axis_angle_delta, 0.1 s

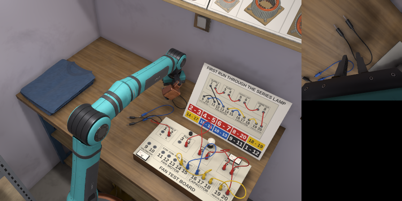R 677 -378 68, 3 1 -100, 29 -96 0, 24. Camera -350 -359 1153, 66 6 -75, 9 -100 -1

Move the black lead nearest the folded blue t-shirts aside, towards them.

position: -2.5 2.3 1.9; rotation: 0.06 -0.12 0.99 11.8
